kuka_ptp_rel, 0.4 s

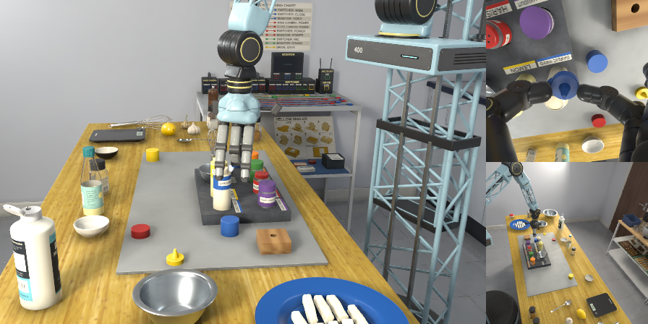R joints -8 48 0 111 2 21 -47, 660 85 1072, 0 1 -100, 60 80 0, 29, tips 0 -30 158, 30 103 172, 0 22 160, -30 103 172. Torso joints 823. Base. Camera 1219 1116 1455, -46 -83 -31, -88 48 2

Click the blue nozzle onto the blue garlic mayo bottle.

PTP_REL {A1 2.66, A2 1.59, A3 -0.99, A4 -3.11, A5 2.03, A6 1.69, A7 2.30}
GRIP(13.2)
